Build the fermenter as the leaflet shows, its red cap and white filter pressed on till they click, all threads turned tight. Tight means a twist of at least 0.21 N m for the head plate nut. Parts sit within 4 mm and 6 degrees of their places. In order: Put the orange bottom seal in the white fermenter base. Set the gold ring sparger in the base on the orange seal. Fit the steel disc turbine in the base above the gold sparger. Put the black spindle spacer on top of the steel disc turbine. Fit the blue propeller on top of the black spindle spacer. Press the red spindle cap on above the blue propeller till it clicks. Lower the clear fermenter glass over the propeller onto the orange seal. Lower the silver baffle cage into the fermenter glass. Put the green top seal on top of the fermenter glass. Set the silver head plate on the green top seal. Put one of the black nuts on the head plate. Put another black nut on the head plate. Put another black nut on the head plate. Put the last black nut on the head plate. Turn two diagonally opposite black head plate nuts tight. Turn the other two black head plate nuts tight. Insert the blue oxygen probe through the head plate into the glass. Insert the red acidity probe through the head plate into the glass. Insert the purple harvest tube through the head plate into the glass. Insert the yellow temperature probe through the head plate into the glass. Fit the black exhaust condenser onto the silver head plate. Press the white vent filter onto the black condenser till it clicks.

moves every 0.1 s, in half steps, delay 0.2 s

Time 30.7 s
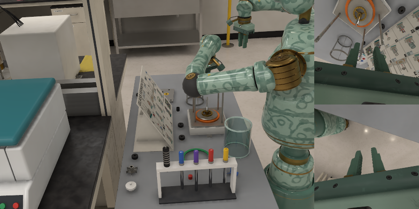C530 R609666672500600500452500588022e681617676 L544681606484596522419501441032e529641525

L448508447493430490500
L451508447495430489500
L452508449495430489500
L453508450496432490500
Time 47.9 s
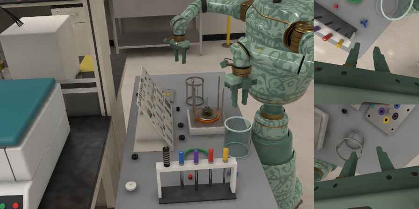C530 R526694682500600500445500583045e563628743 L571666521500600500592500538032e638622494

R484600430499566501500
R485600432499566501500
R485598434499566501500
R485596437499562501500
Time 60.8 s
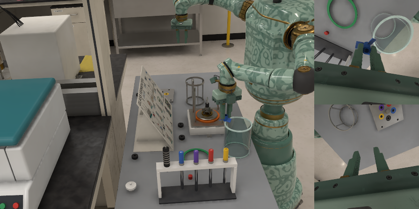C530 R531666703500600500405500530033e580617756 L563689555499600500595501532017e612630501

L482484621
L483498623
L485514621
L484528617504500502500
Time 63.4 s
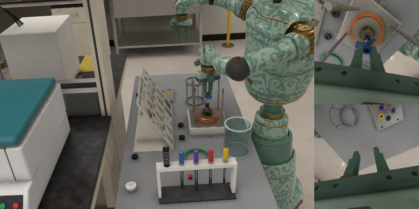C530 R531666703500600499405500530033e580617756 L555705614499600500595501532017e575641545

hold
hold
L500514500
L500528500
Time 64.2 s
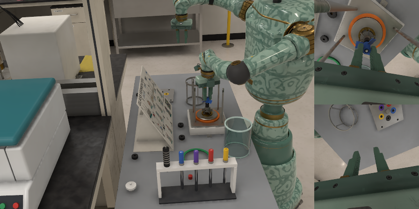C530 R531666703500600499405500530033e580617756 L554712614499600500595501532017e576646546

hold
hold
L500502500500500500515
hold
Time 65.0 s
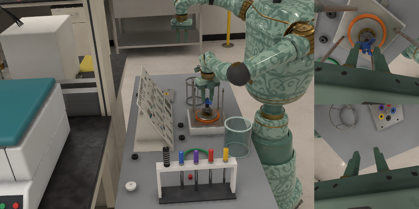C530 R531666704500600499405500530033e580617756 L555713614499600500595501532032e576646546

L496450487500494500500
L490438466503484500500
L482452437507474502500
L476486410508464503500
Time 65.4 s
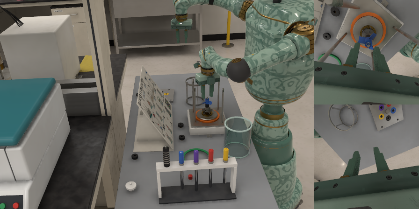C530 R531666704500600499405500530033e580617756 L553703611499600501593501537032e576639541

L471514396510458505500
L469530394508458506500
L469536397507458507500
L471540399507458507500
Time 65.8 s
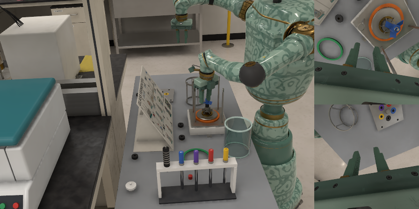C530 R531666703500600499405500530033e580617756 L547704589494600507578500563032e587639523

L471542399507460507500
L471542396505458509500
L469542397504458510500
L469542397503460509500
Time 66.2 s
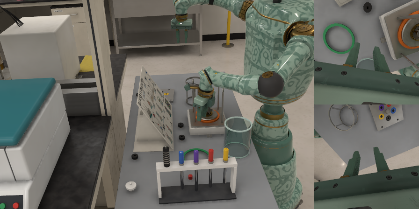C530 R531666703500600499405500530033e580617756 L539715563484598509550500587032e600644512

L471540399503460509500
L468542396502458511500
L468544396502458511500
L471542396500458511500
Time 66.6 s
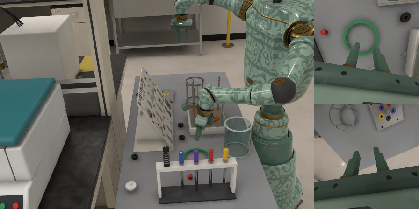C530 R531666703500600499405500530033e580617756 L532724540475597505520500598032e607648508

L472542400500460511500
L472540409500464511500
L478538427500470508500
L486530453498480504500
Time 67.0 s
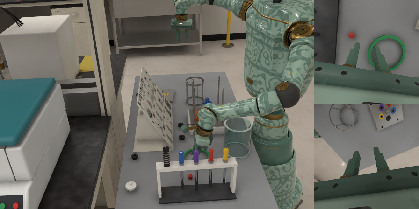C530 R531666703500600499405500530033e580617756 L526734518468595497491500600032e609652508

L491518476498490504500
L497508494
hold
hold
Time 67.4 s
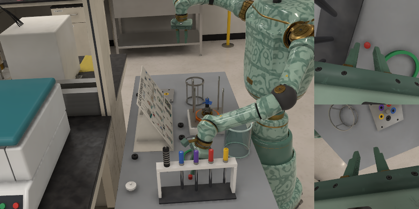C530 R531666703500600499405500530033e580617756 L524737514466594495484500599032e609655510

hold
hold
L499498501
hold
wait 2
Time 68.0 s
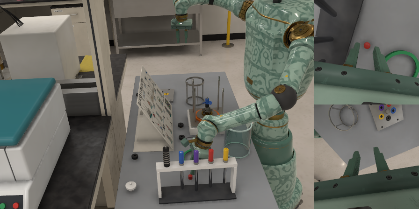C530 R531666703500600499405500530033e580617756 L524737514466594495484500599032e608655510

L494518503499500499513
L490538504499498499500
L493540504
L499534501
L503518500
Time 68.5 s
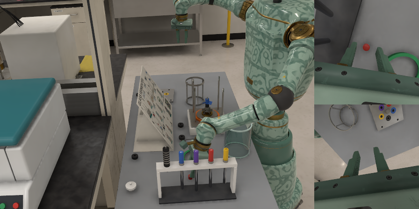C530 R531666703500600499405500530033e580617756 L522744514467594494483500599045e605659515

hold
hold
hold
hold
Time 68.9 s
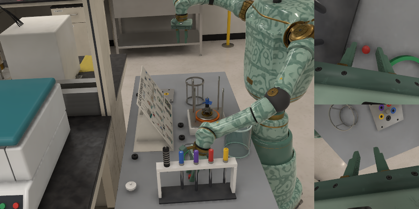C530 R531666703500600499405500530033e580617756 L522746514467594494483500599045e605660516

hold
L501500499
hold
L501498499
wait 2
L500500500500500500460
L500500500500500500460
L500500500500500500467
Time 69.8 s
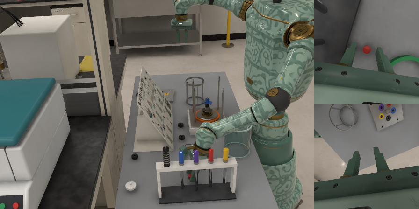C530 R531666703500600499405500530033e580617756 L523746514467594494483500599033e605660515

hold
L501496501
L501476501
L503452509500502500500
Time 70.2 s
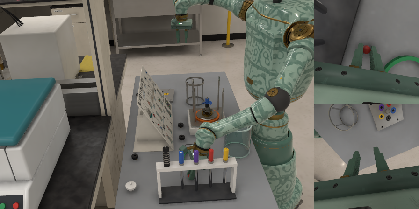C530 R531666703500600499405500530033e580617756 L523746514467594494483500599017e605660515

L513440543501506501500
L523436577501510501500
L531436597500512500500e513468476
L532438604501512499500
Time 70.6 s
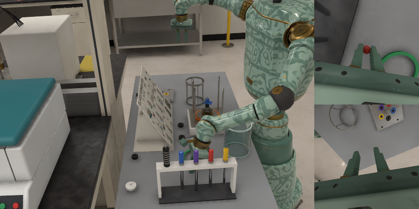C530 R531666703500600499405500530033e580617756 L525734523466594495487500599017e609654509

L532438607501514499500
L533438609501514499500
L533438609501514499500
L532440610500514500500
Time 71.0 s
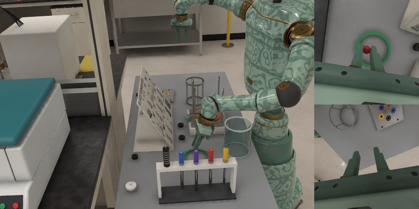C530 R531666703500600499405500530033e580617756 L532722543466594498496500600017e610649507

L532442610500514500500
L533444611501514499500
L535450613501514499500e445484535
L536456614501514499500
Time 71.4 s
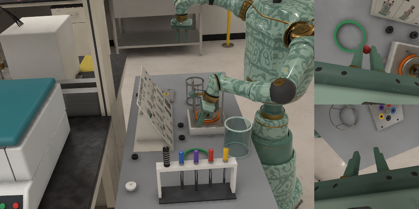C530 R531666703500600499405500530033e580617756 L540707570466594502508501600017e602647511

L536464617501514499500
L536474617500516500500
L535484613500516500500
L535496604501514499500
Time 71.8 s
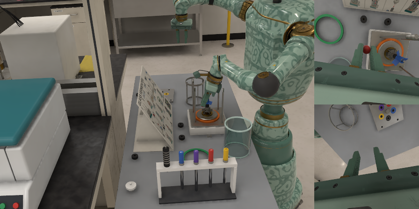C530 R531666703500600500405500530033e580617756 L547700593466594505517500599017e588644523

L526504577501510499500
L517506550500506500500
L509504524
hold
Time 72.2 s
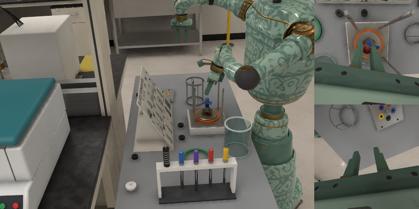C530 R531666704500600499405500530033e580617756 L553700613467594508526501597017e580645537

hold
hold
hold
hold
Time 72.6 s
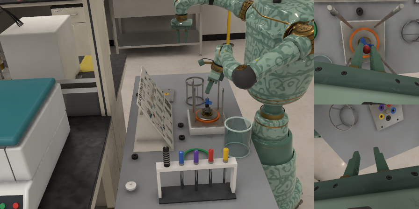C530 R531666703500600499405500530033e580617756 L554700615467594508527501596017e579646538

hold
L500514500
L499528501
L499522501
L500512500
L501508499
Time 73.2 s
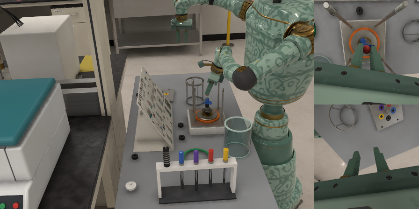C530 R531666703500600499405500530033e580617756 L554704615467594508527501596017e580648538

L503508500501500499500
L503512500
L501516499
L500512500
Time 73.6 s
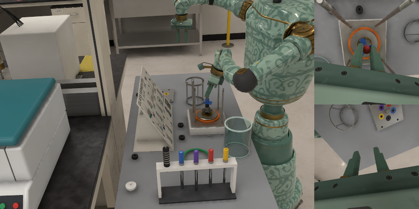C530 R531666703500600499405500530033e580617756 L554706615468594509527500596017e581650538

hold
L500502500500500500500
hold
L500504500
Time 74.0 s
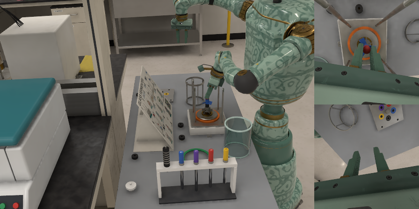C530 R531666703500600499405500530033e580617756 L554708615467594509527500596017e581651538

L500508500
L500512500
L500518500
R499500501 L501522499
L501526499
L500526500
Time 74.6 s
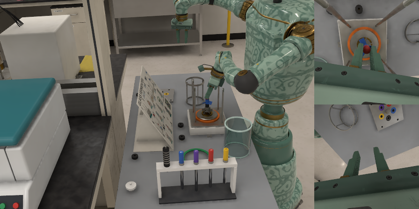C530 R531666703500600499405500530033e580617756 L554708615466594509527500596017e581651538

hold
hold
L501522499
L501516499
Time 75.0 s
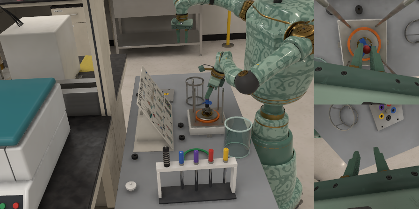C530 R531666704500600499405500530033e580617756 L554708615466594509527500596017e582652538

L500512500
L500508500
L500506500
hold
